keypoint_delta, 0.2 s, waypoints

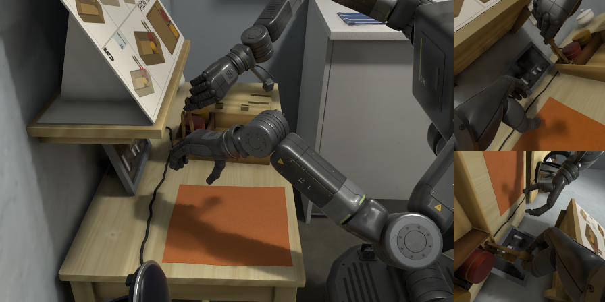R -91 486 986, -84 53 8, -9 1 -100, 8, tips 15 31 124, 15 61 126, 7 45 62, -10 43 56, -22 42 51. L -65 553 802, -29 94 18, 80 34 -50, 55, tips 15 -12 124, 21 -82 125, 4 -82 125, -12 -83 122, -27 -85 109. Base. Camera 641, 0 53 85, 100 0 0

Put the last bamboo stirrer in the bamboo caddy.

R501509501499501492500500507t501509498i501490497m500499501r500500500l501500500 L500500500500500500499500499t500500500i500499500m500500500r500500500 B500500500
